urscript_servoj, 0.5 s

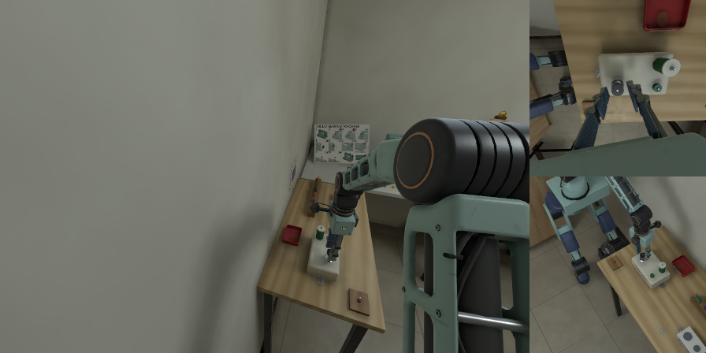R joints -8 32 3 100 -2 48 88, 525 90 119, 0 0 -100, 97 23 0, 42. Torso joints 284. Camera 5 164 704, 81 28 -52, 32 -95 0
servoj([-0.1366, 0.5549, 0.0541, 1.7463, -0.0349, 0.8371, 1.5427])
rq_move(178)
set_torso([0.284])

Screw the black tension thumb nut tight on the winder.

servoj([-0.0968, 0.5023, 0.0687, 1.7482, 0.0223, 0.8693, 1.5229])
rq_move(165)
